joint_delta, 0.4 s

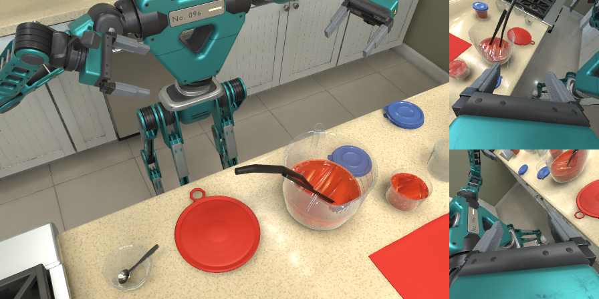R joints 14 71 25 129 -44 81 -1, 287 -210 281, 11 86 -50, 84 -35 -41, 94. L joints 34 79 -4 113 -49 77 -34, 383 259 275, 25 -81 -54, -94 -33 6, 94. Torso joints 211. Camera 960 -345 773, -60 29 -75, 44 90 -1

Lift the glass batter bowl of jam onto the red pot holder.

R549592348528459348514500 L584445412476428516532500
